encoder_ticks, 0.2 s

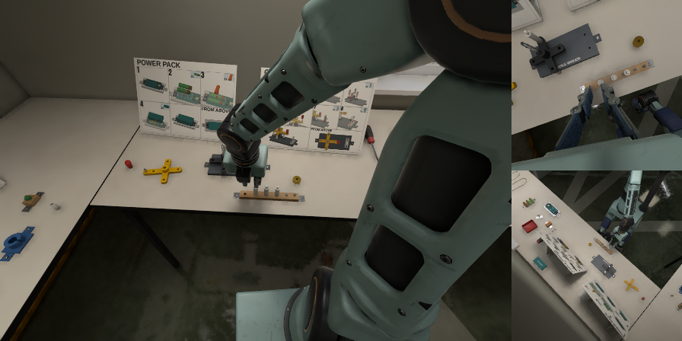R joints 22 8 50 135 -35 30 -110, 397 120 910, 30 -6 -95, -23 -97 -1, 22. Torso joints 295. Base. Camera -3 130 1427, 65 -4 -76, -6 -100 0
2298,2136,2619,3588,1644,2394,795,22,295,0,0,2048

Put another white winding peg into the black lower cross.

2286,2144,2601,3601,1610,2387,837,22,295,0,0,2048
